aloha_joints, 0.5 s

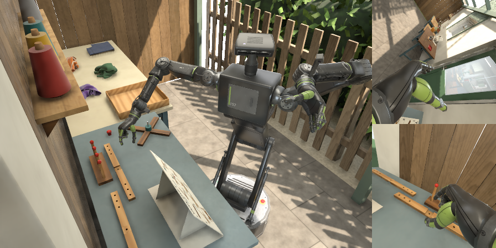R joints 39 94 -66 98 32 -2 85, 482 -495 161, 42 30 -85, 89 -31 33, 38, tips 15 11 124, 15 84 125, 7 44 74, -10 40 66, -21 40 59. L joints 4 129 30 118 -112 63 1, 487 332 649, 97 -26 -2, -24 -91 32, 96, tips 15 12 123, 21 -106 124, 4 -106 125, -13 -107 122, -28 -104 102. Torso joints 456. Base. Camera 1276 405 1151, -67 -43 -60, -53 85 -2
[0.078, 2.248, 0.523, 2.051, -1.959, 1.099, 0.010, 1.00, 0.015, 0.012, 0.123, 0.021, -0.106, 0.124, 0.004, -0.106, 0.125, -0.013, -0.107, 0.122, -0.028, -0.104, 0.102, 0.672, 1.642, -1.156, 1.715, 0.566, -0.032, 1.479, 0.39, 0.015, 0.011, 0.124, 0.015, 0.084, 0.125, 0.007, 0.044, 0.074, -0.010, 0.040, 0.066, -0.021, 0.040, 0.059, 0.456, 0.000, 0.000, 0.000]

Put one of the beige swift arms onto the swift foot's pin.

[0.080, 2.250, 0.521, 2.050, -1.957, 1.097, 0.009, 1.00, 0.015, 0.012, 0.123, 0.021, -0.106, 0.124, 0.004, -0.106, 0.125, -0.013, -0.107, 0.122, -0.028, -0.104, 0.102, 0.442, 1.377, -0.632, 1.646, 0.694, -0.532, 1.103, 0.39, 0.015, 0.010, 0.124, 0.015, 0.083, 0.125, 0.007, 0.044, 0.074, -0.010, 0.040, 0.065, -0.022, 0.040, 0.058, 0.455, 0.000, 0.000, 0.000]
